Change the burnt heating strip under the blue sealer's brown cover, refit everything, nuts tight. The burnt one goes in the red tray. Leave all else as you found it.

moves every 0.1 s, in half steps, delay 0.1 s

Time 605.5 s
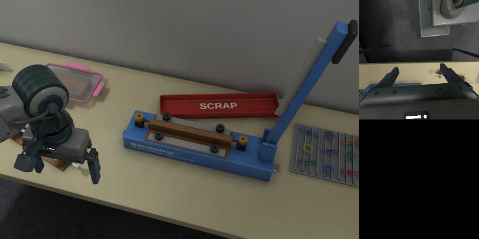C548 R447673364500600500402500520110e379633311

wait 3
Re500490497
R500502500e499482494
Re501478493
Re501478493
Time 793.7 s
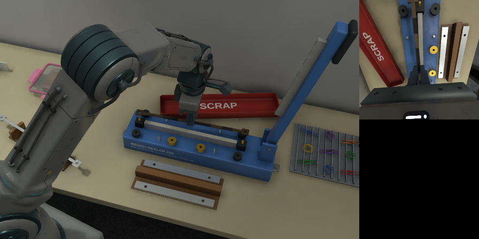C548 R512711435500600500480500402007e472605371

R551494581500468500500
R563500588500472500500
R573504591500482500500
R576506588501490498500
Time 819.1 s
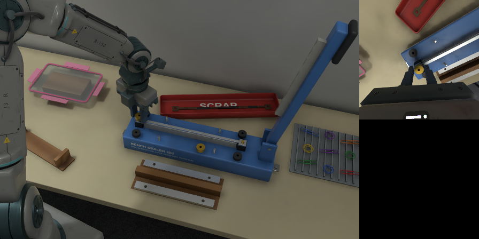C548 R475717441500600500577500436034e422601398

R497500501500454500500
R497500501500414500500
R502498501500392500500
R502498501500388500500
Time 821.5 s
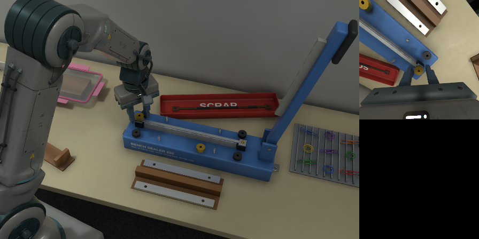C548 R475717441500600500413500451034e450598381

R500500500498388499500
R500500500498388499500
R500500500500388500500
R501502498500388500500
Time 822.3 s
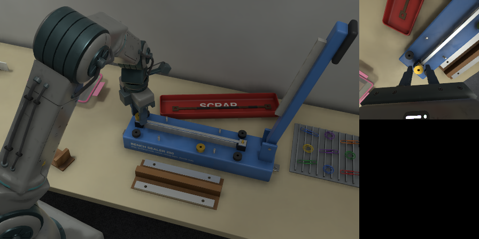C548 R475717441500600500564500423034e461600375

R500500500500434500500
hold
R498500499500496500500
hold
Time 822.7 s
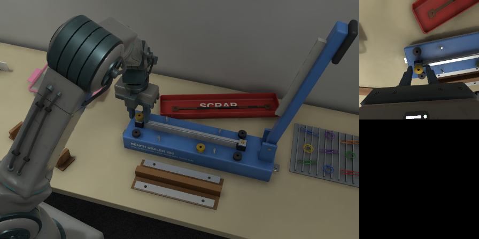C548 R475717441500600500593500463034e466602373

hold
R500500500500502500466
hold
hold
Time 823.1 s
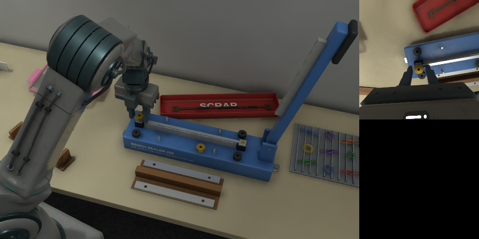C548 R475717441500600500593500463029e466602373

hold
R502500501500508500500
R502500501500546500500
R502500501500586500500
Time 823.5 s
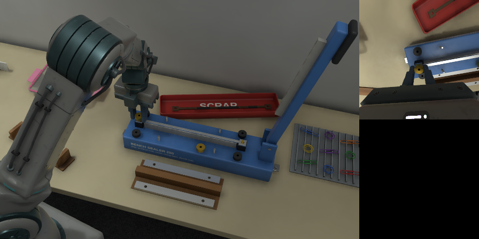C548 R475717441500600500592500461024e466602373

R503500499501608498500
R503500499501614498500
R503500499503614499500
R503500497503614499500
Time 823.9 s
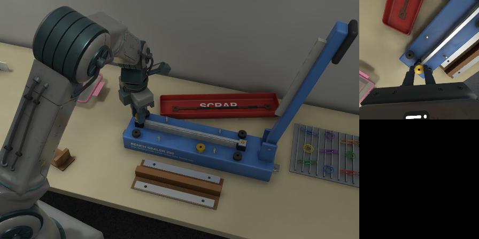C548 R475717441500600500545500411024e460600376

R503500497500614500500
R504498495500616500500
R504498495500616500500
R504498495500614500500
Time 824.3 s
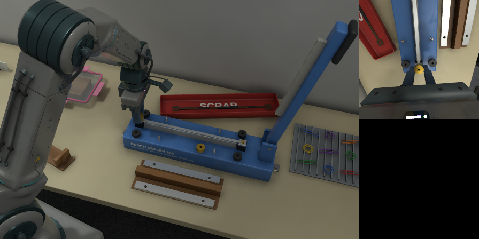C548 R475717442499600500465500406024e454599379

R503498495500614500500
R503498493500614500500
R503498493500614500500
R502498492500614500500
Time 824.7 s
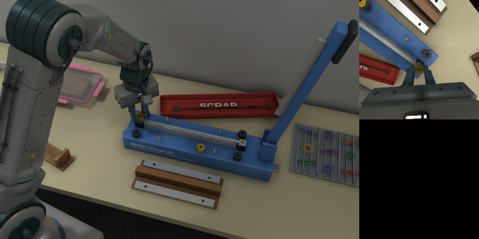C548 R475717442499600501408500462023e449598382

R502498492498616499500
R500498491497616501500
R499500493499614502500
R499500493499614502500
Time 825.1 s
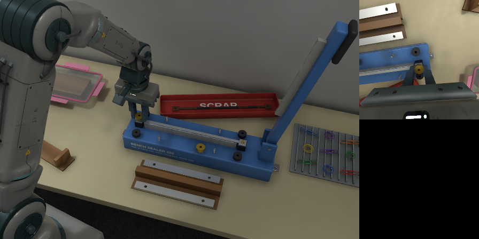C548 R475717442500600501409500542023e444597385

R499500493499614502500
R499500493499614502500
R496500494499614502500
R496500494499614502500
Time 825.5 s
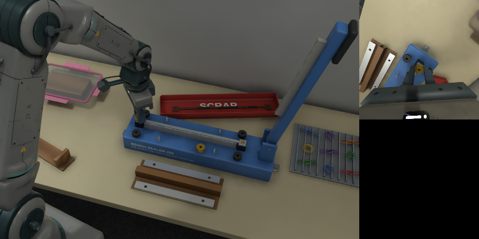C548 R476717442500600500470500595023e439598388

R495500496501614503500
R497500497502614501500
R497500497500614500500
R497500497500614500500
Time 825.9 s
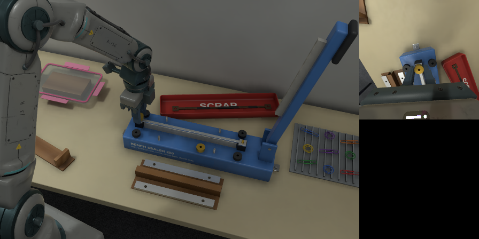C548 R476717441500600500540500592023e434598391

R496500498502614501500
R496500498502614501500
R498500499500614500500
R498500499499614502500
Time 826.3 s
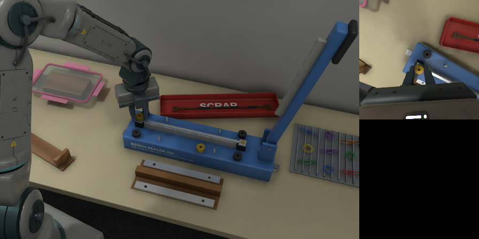C548 R475717441500600500597500523023e428599394

R498500499501614503500
R500502500502606501500
R500500500500566500500
R500500500500524500500
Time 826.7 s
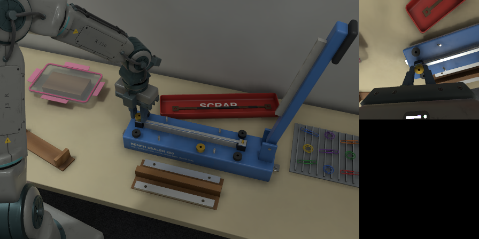C548 R475717441500600500588500452023e422602399

hold
hold
R501500498500500500511
hold
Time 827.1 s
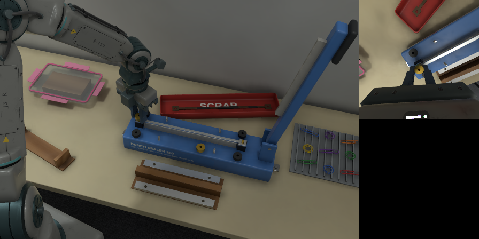C548 R475717441500600500577500436023e421602399

R500500500
hold
R499500502500490500500
R499500502500474500500
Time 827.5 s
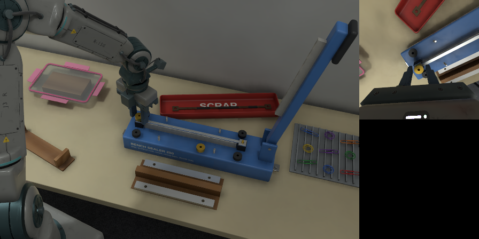C548 R475717441500600500577500436034e421602399

R499500502500448500500
R500500500500418500500
R500500500500398500500
R503498499500392500500
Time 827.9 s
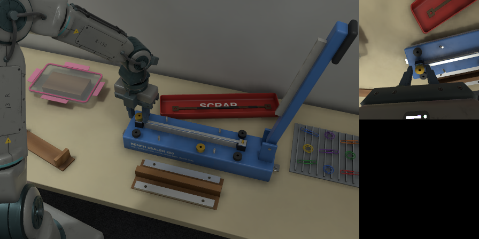C548 R475718441500600500595500468034e424601397

R500498500498392499500
R500498500501390498500
R500500500500390500500
R500500500500392500500
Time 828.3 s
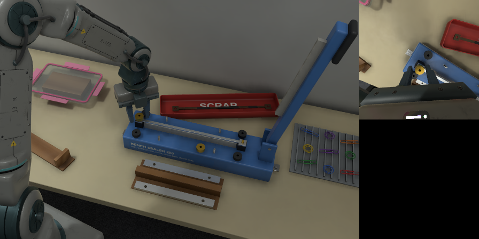C548 R475717441500600500589500546034e430599393

R500500500500392500500
R500498500498390499500
R500500500498390499500
R502500501500390500500
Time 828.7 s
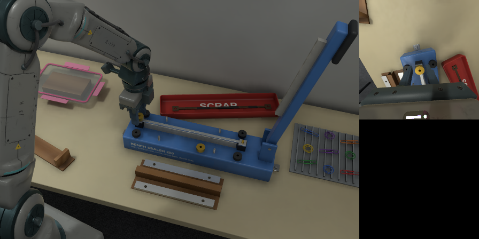C548 R475717441500600500529500596034e435598390

R500500500500390500500
R500498500500392500500
R500500500498392499500
R502500501498390499500
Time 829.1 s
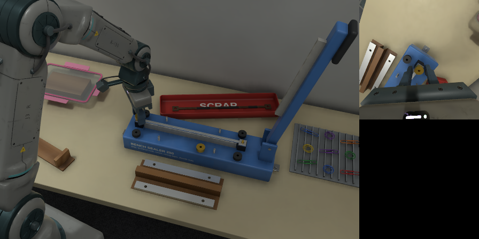C548 R475717441500600500451500587034e440597387

R500500500498390499500
R500498500500390500500
R500498500500390500500
R500500500498390499500
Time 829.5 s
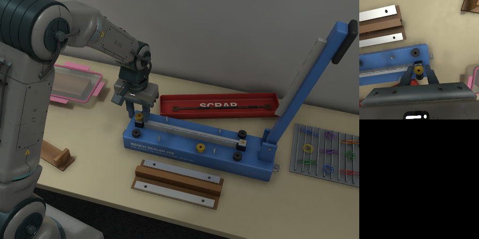C548 R475717442500600500403500525034e444597384

R500502500498392499500
R500500500498392499500
R501500498500390500500
R500500500500390500500
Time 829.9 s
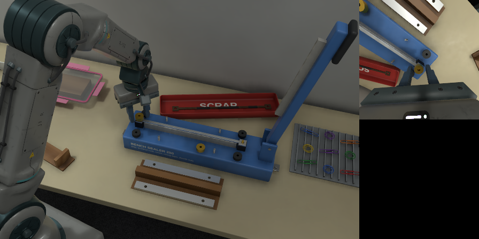C548 R475717442500600500415500447034e449598382

R500500500498390499500
R500500500498390499500
R500500500497392501500e534508483
R500500500497392501500
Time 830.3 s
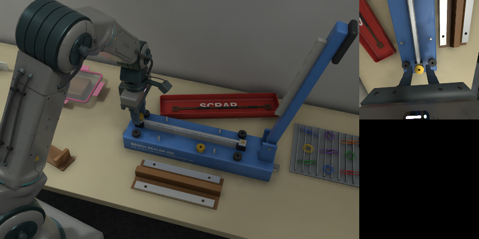C548 R475717442500600500480500402034e454599379

R502500501500390500500
R500500500500390500500
R500500500500390500500
R500500500498390499500
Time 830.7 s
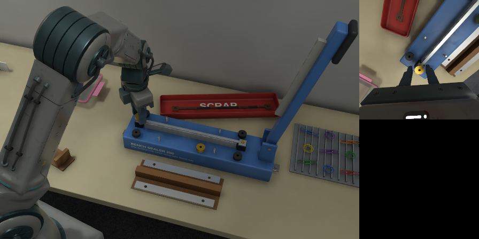C548 R475717442500600500557500418034e461601375

R500500500498416499500
R500500500500458500500
hold
hold
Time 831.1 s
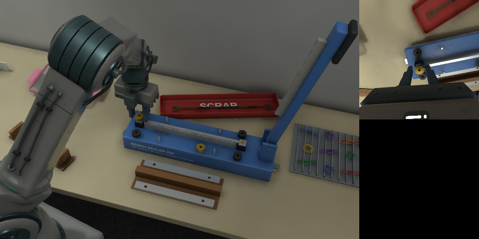C548 R475717442500600500593500463034e466603373

R498500499500502500466
hold
R500500500
hold
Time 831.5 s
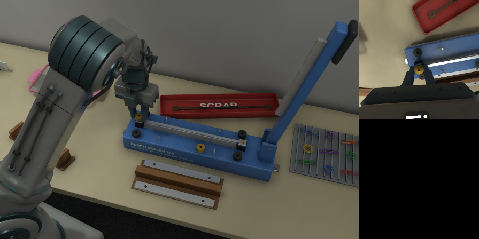C548 R475717442500600500593500463024e466602373

R500500500500508500500
R500500500500546500500
R500500500502586501500
R500500500502608501500
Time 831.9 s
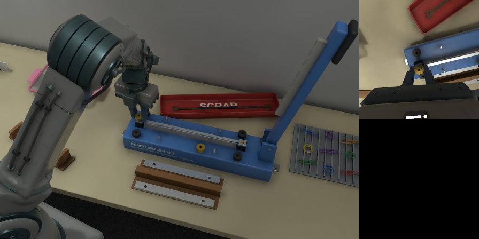C548 R475717442500600500587500451024e465602374

R500500500502612501500
R499500502502612501500
R499500502502612501500
R499500502502614501500
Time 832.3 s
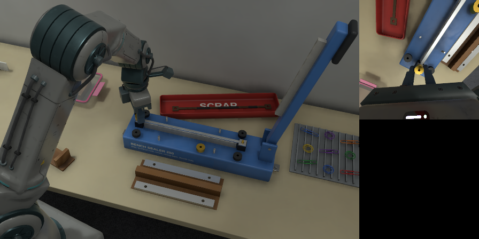C548 R475717441500600500525500403024e459600377

R499498502503614499500
R499498502503612499500
R499498502503612499500
R499498502503612499500
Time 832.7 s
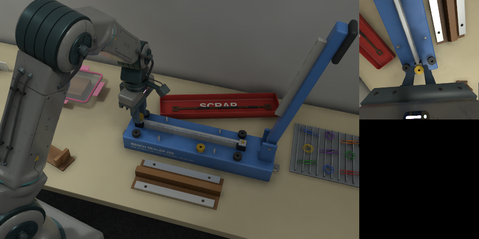C548 R475717441500600499445499416024e453599380

R499498502503612499500
R499498502503612499500
R499498502503614499500
R499498502503614499500
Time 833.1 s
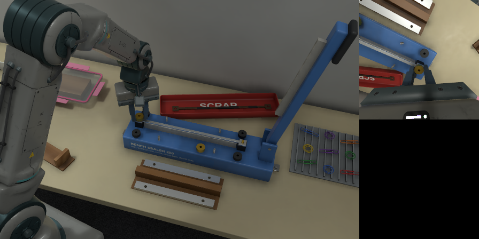C548 R475717441500600499401500484024e447598383

R499500502503612499500
R499500502503612499500
R499500502502612501500
R499500502502612501500
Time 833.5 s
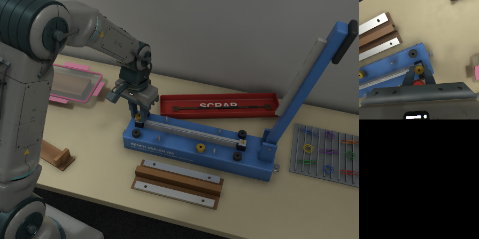C548 R475717441500600500421500562024e443598386

R499500502502612501500
R499500502502612501500
R499500502502612501500
R499500502502614501500
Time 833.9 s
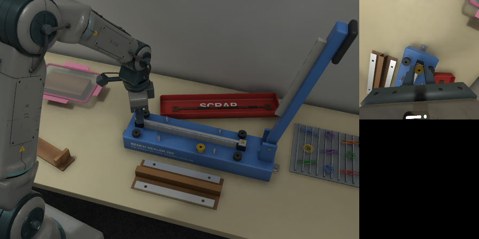C548 R475717441500600499492501600024e438598389

R499500502502614501500
R499500502503612499500
R499500502503612499500
R497500501503612499500
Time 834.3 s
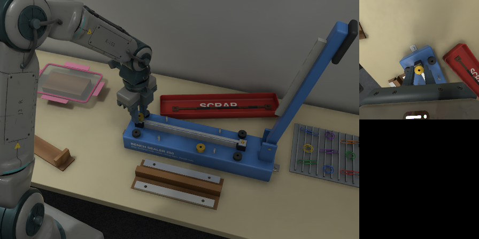C548 R475717441500600499568501573024e433599392

R497500501502612501500
R497500501502614501500
R498500499500606500500
R499502497500568500500
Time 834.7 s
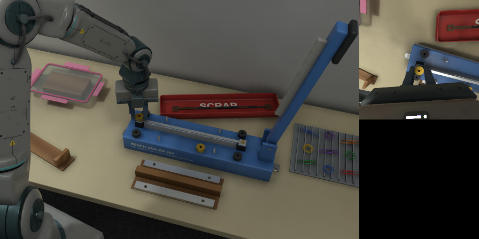C548 R475717442500600500600500500024e427600395

R496502498499528502500
hold
hold
R496502498500530500500
